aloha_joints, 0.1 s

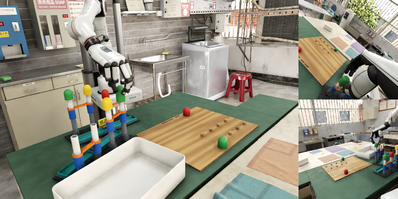R joints 29 8 101 27 61 -91, 621 -145 1063, 7 6 -100, 91 41 9, 35, tips 22 40 176, 33 96 177, 8 97 177, -14 61 80, -31 59 72. Torso joints 478. Base. Camera 1417 -451 1317, -82 46 -34, 50 86 -6
[0.499, 0.144, 1.769, 0.478, 1.065, -1.590, 0.26, 0.022, 0.040, 0.176, 0.033, 0.096, 0.177, 0.008, 0.097, 0.177, -0.014, 0.061, 0.080, -0.031, 0.059, 0.072, 0.478, 0.000, 0.000, 0.000]

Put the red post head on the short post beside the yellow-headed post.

[0.433, 0.076, 1.818, 0.461, 1.013, -1.474, 0.44, 0.022, 0.025, 0.176, 0.033, 0.109, 0.177, 0.008, 0.109, 0.177, -0.014, 0.059, 0.085, -0.031, 0.058, 0.077, 0.478, 0.000, 0.000, 0.000]
